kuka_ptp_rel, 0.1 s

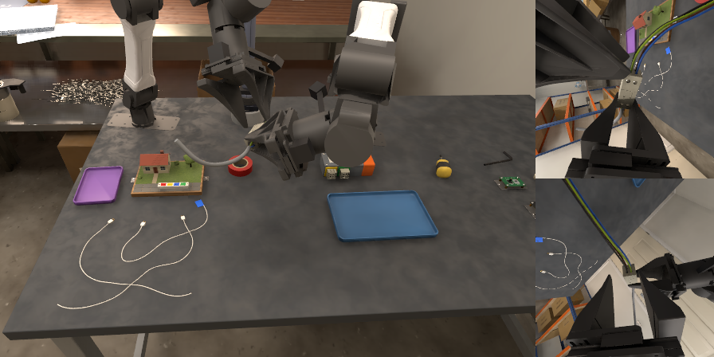R joints 52 18 66 57 112 66, 373 64 1041, 65 24 -72, 18 87 46, 44. L joints 11 34 56 75 28 11, 431 68 1033, -5 -89 -46, 15 45 -88, 20. Camera 919 124 1395, -74 -5 -67, -9 100 3

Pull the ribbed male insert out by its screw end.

R: PTP_REL {A1 0.00, A2 0.68, A3 0.19, A4 -1.40, A5 0.58, A6 -0.39}
L: GRIP(10.0)
